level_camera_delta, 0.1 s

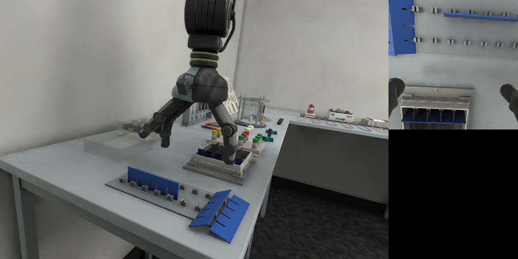R 16 153 470, -1 100 1, -90 -1 43, 139, tips 0 -83 176, 30 125 157, 0 80 178, -30 125 157. Camera 235, 2 23 97, 100 -9 0

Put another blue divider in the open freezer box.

R458500464500501500501t500500500i500500500m500500500r500500500
